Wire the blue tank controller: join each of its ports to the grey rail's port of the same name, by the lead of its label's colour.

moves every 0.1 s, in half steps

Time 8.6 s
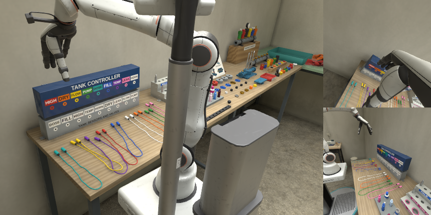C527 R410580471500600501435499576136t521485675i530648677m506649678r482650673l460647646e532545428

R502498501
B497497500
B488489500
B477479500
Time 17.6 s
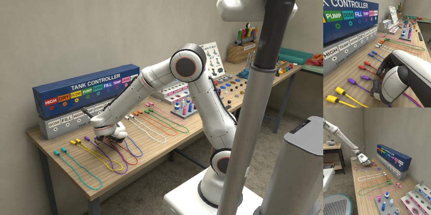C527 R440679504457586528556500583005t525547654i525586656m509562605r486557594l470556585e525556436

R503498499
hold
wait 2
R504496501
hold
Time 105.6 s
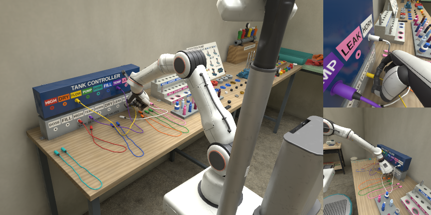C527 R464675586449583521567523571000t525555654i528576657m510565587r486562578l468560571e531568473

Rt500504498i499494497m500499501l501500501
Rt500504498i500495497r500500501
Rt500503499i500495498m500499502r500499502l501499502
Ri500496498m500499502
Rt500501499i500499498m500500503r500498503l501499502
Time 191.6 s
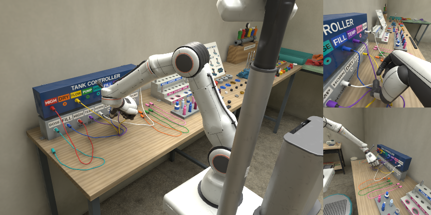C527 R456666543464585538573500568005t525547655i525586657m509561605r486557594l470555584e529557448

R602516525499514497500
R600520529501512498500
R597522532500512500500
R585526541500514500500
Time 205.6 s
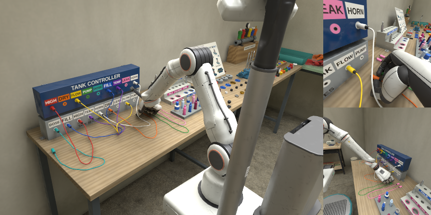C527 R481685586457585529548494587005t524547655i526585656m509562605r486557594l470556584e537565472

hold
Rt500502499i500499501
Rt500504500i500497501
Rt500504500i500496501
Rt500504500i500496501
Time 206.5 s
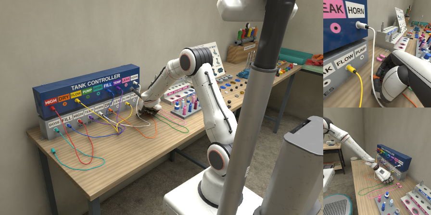C527 R480685586457586529548494587000t524552654i526580655m509561603r486557592l470556583e537565472

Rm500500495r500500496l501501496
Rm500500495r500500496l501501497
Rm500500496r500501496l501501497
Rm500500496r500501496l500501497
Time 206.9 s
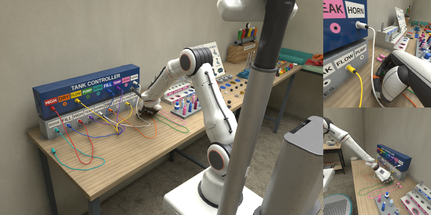C527 R480685586457586529548494587000t524552654i526580656m509561597r486557586l470557578e537565472

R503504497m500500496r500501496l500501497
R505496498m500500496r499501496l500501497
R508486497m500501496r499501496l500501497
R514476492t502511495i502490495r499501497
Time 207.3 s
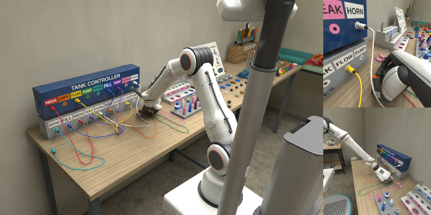C527 R481684586457586529548495587000t524552654i526580656m509561591r486559581l469559574e537565471

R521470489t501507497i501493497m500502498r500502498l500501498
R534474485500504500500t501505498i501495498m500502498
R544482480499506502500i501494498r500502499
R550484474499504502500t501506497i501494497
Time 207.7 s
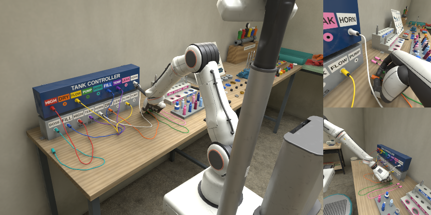C527 R488679583457585530550495586000t524552654i526580656m509564589r486560579l469560572e542560467

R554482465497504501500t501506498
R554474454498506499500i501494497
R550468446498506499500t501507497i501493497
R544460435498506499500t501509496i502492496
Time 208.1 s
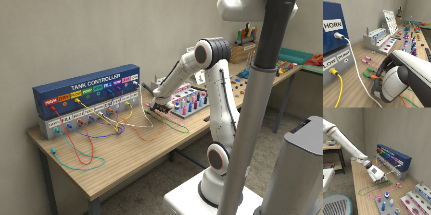C527 R499674573458585531554496584000t524552655i526580657m509564589r486561579l469560572e549553457

R532454427t501510495i502490495
R510450418497504501500t501512494i502489494
R488450414497506501500t502513494i502488494
R469454413i502487493
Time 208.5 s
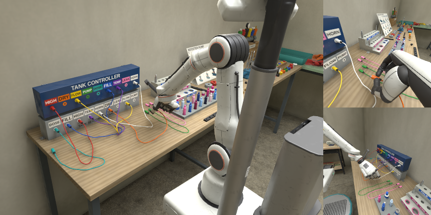C527 R502663557459585533557496582000t524552655i526580657m509564589r486561579l469560572e557547440

R455458415496504499500
R449460419496504499500
R443462419496504500500
R440466422496504500500
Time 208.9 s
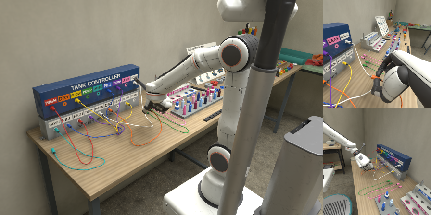C527 R492654539460585534561496579000t524553655i526580657m509564589r486561579l469560572e562545429

R434468426496504500500
R426470429
R422474434497502501500
R417476437497504501500
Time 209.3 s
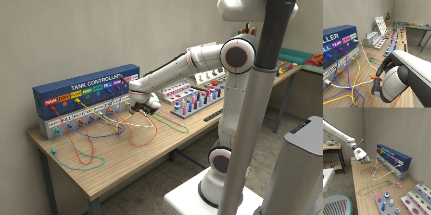C527 R477648523461585535564497577000t524553655i526580657m509564589r486561579l469560572e561545428

R416480440495504502500
R412482443495502502500
R412484445497502501500
R409486446497504501500
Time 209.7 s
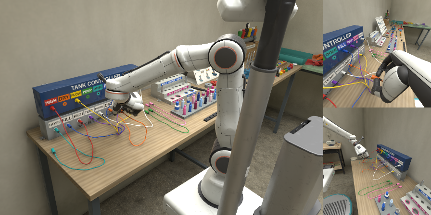C527 R459644511462585536567498574000t524553655i526580657m509564589r486561579l469560572e551546430

R406486449497504501500
R404488460
R400492471
R401496486
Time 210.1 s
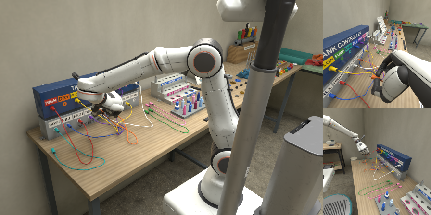C527 R438641503464586536569499572000t524553655i526580657m509564589r486561579l469560572e535551431

R399500501
R402504516
R408508527
R422508532
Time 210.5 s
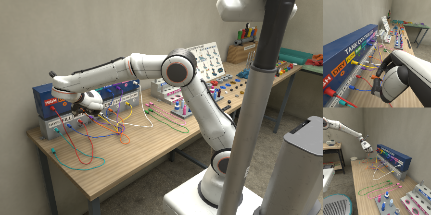C527 R416642505464586536569499572000t524553655i526580657m509564589r486561579l469560572e517561435

R434506533
R447504533
R458506531
R470504527
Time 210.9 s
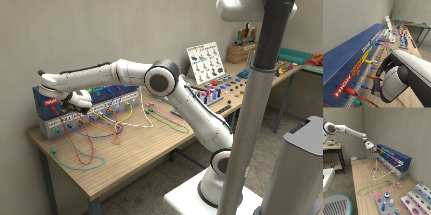C527 R404644512464586535569499573000t524553655i526580657m509564589r486561579l469560572e506571439

R481502521
R491498512
Rt501512494i502489494
Rt501508496i501493496
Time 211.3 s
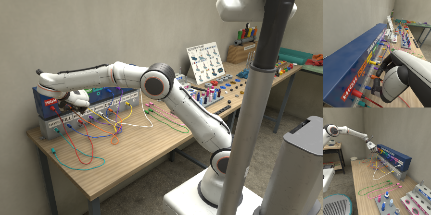C527 R401645515463586535568499573000t524553655i526580657m509564589r486561579l469560572e503574440

R503498499t501506497i501494497
hold
R502498501
R495494509495500496500
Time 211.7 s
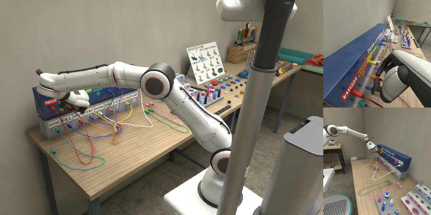C527 R400645515463586535568500573000t524552655i526580657m509564589r486561579l469560572e503574440

R485492516490498492500t501507497
R485496518i501493496
R491498514t502509496i502491496
R492498510500500500500t501508496i501492496
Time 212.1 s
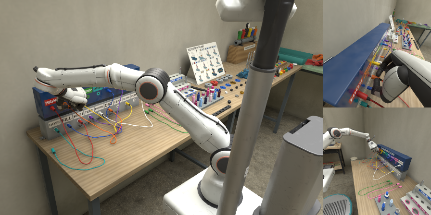C527 R397644518466589531568500574000t524552655i526580657m509564589r486561579l469560572e499580443

R491496512t501507497i501494497
R490496509
R491492507
R489492507t502508496i502492495
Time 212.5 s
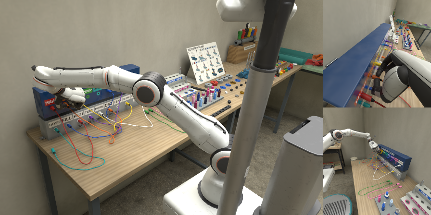C527 R395644520466589531568500573000t523553655i526581657m509564589r486561579l469560572e497584444

R491496507t502509496i502490495
Rt502511495i502488494
Rt503512494i502487493
R497496501t504513493i503486492
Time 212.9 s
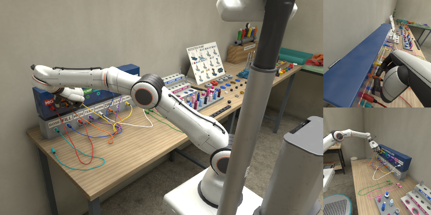C527 R394644521466589531568500573000t523553654i526581657m509564589r486561579l469560572e495586445

Rt504514493i503485491
hold
hold
hold
hold
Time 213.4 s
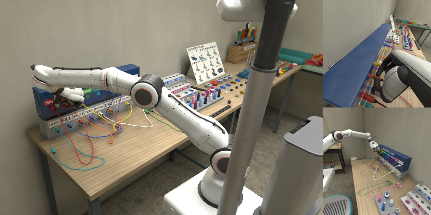C527 R394644521466589531568500573000t524553654i526581657m509564589r486561579l469560572e495586445

R496496500t504516492i504482490m500500501l500499501
R492496503t505522488i505477486
R489496507t505522488i503475484
R490494505i501474483l501500500
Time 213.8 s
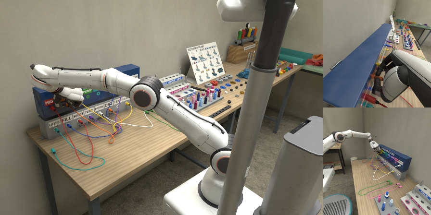C527 R393644522466589531569500573000t522555654i526582658m509564589r486561579l468559572e494588445

hold
R496496500i505475483
Ri506475484
hold
hold
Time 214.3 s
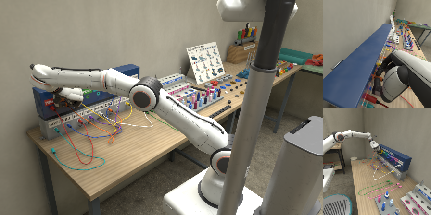C527 R393644522466589531568500573000t522555654i525582658m509564589r486561579l469559572e494589445

R499496497t505517491i504480488
R501496496t502506498i502493497
Rt500499500i499500500
R500496496t499498500i498501500
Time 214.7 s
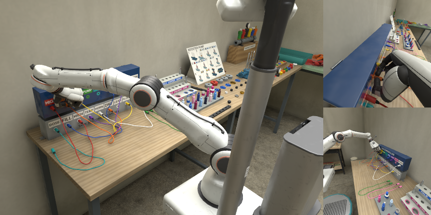C527 R393643522466589531568500573000t523555654i526582658m509564589r486561579l469559572e494588445

R505500493502500501500t499497500i499502500
R515502489503500503500t500497500i500502500
R521504484505500504500t500497500i499503500
R523504483505500504500i499502499
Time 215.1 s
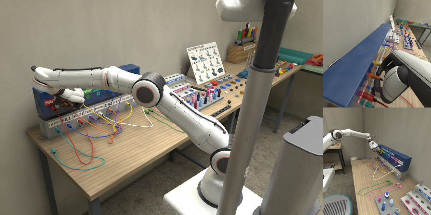C527 R394644520464587533568500573002t523551654i525585658m509564589r486561579l469559572e497583443

R523504485503500503500i500500499m500499504r500499502l500499502
R519502488503502503500t501499500m500498509r500495505l501496504
R513500494501502503500i500498499m500498511r500497508l500499506
Rt501499500m500500509r500499505l501499504
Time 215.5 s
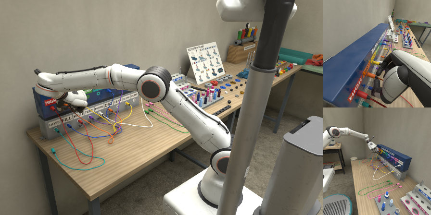C527 R398645518462586536568500573003t523550654i525586657m509562598r486557585l469556576e501577441

R504498501m500500506r500500504
Rt501499500r500500503l500501504
Rm499500503r500500503l500501504
Rr500500503l500500502
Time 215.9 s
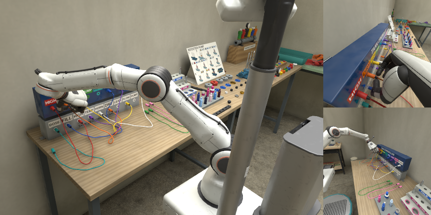C527 R398645518463586535569500573003t524549654i525585657m509561604r486557590l469557581e501577441

Rr500500503l501499502
R506496500r500500503
hold
Rl501499501
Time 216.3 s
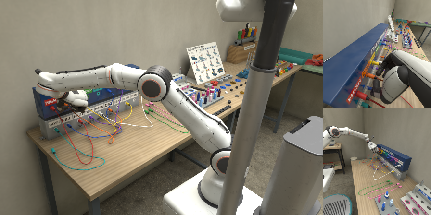C527 R398645518462586535569500573003t524549654i525585657m509561605r486557593l469556583e501577441

Rr500500501
Ri501499500
R502498501t500505500i501495500l500500501
Ri501495500
Ri501495500
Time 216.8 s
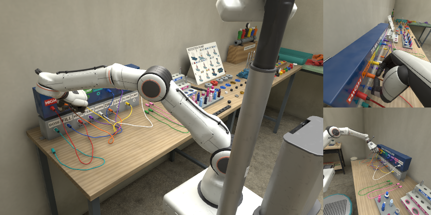C527 R398645518463586535569500573000t524553654i526581657m508562605r486557594l470556585e501577442

Rt500503500i501495500
Rt500498500i500495500
Rt500499500i499499500
Rt501508496i501492495m500500498r500500498l500500498
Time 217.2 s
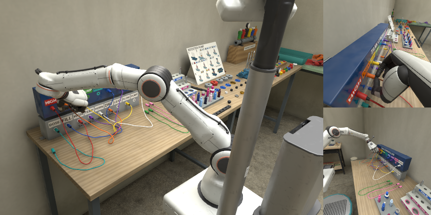C527 R398645518463586535569500573000t524552654i526578657m508562605r486557594l470556585e501577442

Rt503518491i503484489m501500495r500500496l501500496
Rt504525486i505477484r500500496
Rt504521489i504479486m500500495r500500496l501501496
Rt503522488i504477484m500500496r500500496l501501496
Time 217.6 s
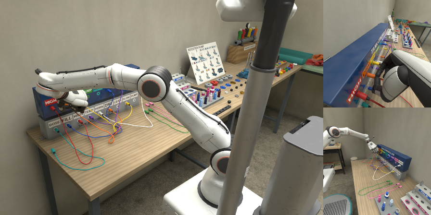C527 R398645518463586535569500573000t524556653i526577657m509562599r486557589l470556580e501577442

Rt503518491i504480488m500500496r500500496
R502496501t503514493i504484490m500500496r500501496l500501497
R497494501t502510495i502487493m500500496r499501496l500501497
R492494503m500500496r499501496l500501497
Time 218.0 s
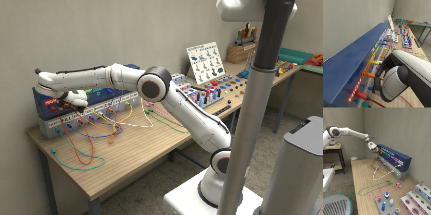C527 R398645518463586535569500573000t523556653i526577657m509562594r486557584l470558575e501578442

R490492505t503512495i503486492m500500496r499501496l500501497
R491494507t503514493i503483490m500501496l500501497
R493494508t504516492i504481488r500502498l500501498
R491494507t504518491i503478486m500502498r500502499
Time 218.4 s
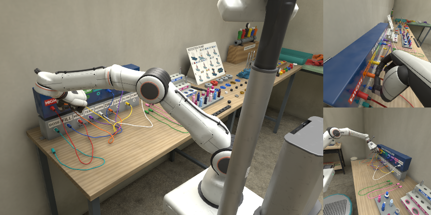C527 R397645518463586535569500572000t523557653i528578658m509563589r486559580l469559572e500579442

Rt504520489i502476484r500502499
Rt506521488i505475483r499502499
hold
hold
R497494501t506517491i505478486
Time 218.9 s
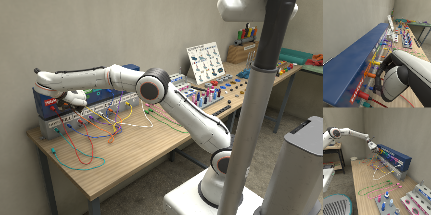C527 R397645518463586536569500572000t522558652i526578658m509564588r485561579l469559572e499579442

R501494498t505513494i504482490m500500499r500501499l500501499
R504494495t504509496i503486492r500502498
R505494493t503505498i502490495
R504496495t502504499i501492496
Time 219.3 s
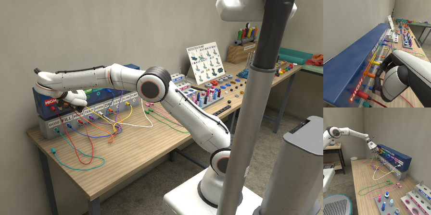C527 R397645518462586535569500573000t523557653i526578658m509564588r486562578l468560571e500578442

Rt501502499i501493496m500500501r500499501l501499501
Ri501494497
Rt501502499m500499502r500499502l501499502
Rt501502499i501495497m500499503r500499502l501499502
Rt501499500i501498498r500498503l501498503
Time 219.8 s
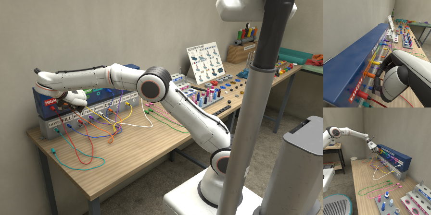C527 R397645518462586535569500573000t524555654i526578658m509563590r486561580l469559573e500578442

Rt501495500i500503498m500499509r500499506l501499503
Rt500493501i499507499m500496510r500497511l501498506
Rt500494501i499507499m499499511r500498509
Rm499501507r500499507l500499503
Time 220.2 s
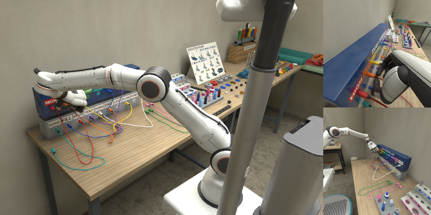C527 R397645517462586535568500573002t524549655i525585657m509560601r486557591l469556579e501578441

Ri500501500m500502504l500500502
Rm500501502l500500502
Rl501500502
Rl501500502
R505496498l500500502
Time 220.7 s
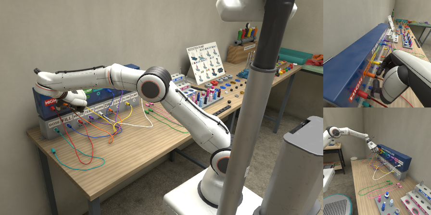C527 R397645517463586535569500573005t524548655i525586657m509562605r486557594l470556582e501578441

R512486492l500500502
R518474481l500499502
R528470466l501499501
R535474451
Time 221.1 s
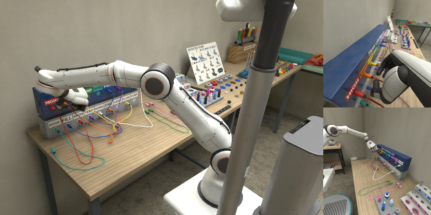C527 R400641513462586535568500573005t524548655i525586657m509562605r486557594l469555585e504573439

R538484433500502500500
R537494420500504500500
R517514408501504498500
R495532406499506497500
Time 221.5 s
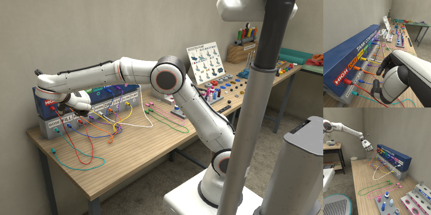C527 R407640497462585537570500572005t524548655i525586657m509562605r486557594l470555584e510566432

R474546409499506497500
R464552414498506499500
R463558418
R466564425500504500500
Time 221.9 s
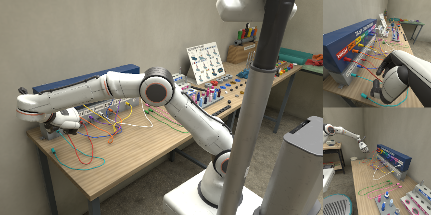C527 R400651478465586538573500569005t524548655i525586657m509562605r486557594l470555584e501574425

R472576449500504500500
R480588473500504500500
R492582499497504501500
R500570513497504501500
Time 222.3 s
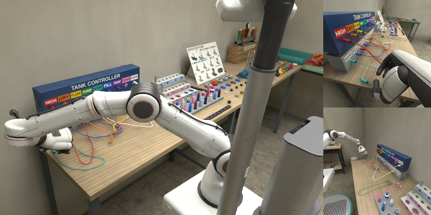C527 R395669471467586540576499565005t524548655i525586657m509562605r486557594l470555584e492586422

R505550521
R507534522
R506516513499500502500
hold
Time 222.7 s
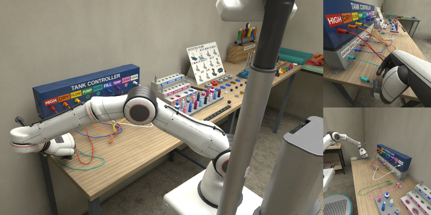C527 R395678475467586540576500564005t524548655i525586657m509562605r486557594l470555584e491589424

hold
hold
R491504512500502500500
R480508525
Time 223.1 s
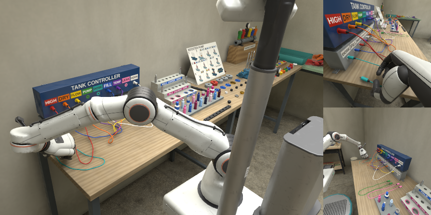C527 R394678475467585540577500564005t524548655i525586657m509562605r486557594l470555584e490590424

R473514531500504500500
R474514529
R480520520500502500500
R489522513499502502500
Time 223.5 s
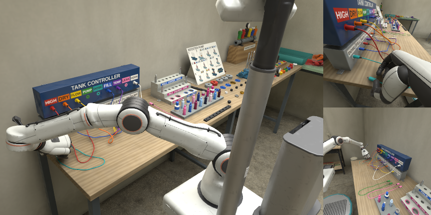C527 R389682481469586540579499562005t524548655i525586657m509562605r486557594l470555584e485601427

R495520507501502503500
R501514503
R503508499
hold
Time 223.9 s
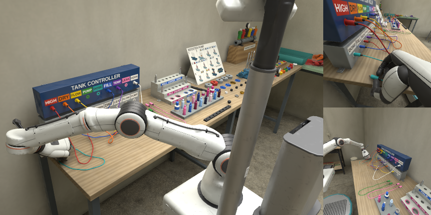C527 R388685482468585541579500561005t525548654i525586657m509562605r486557594l470555584e484604427

hold
hold
Rt499504500i500495500
hold
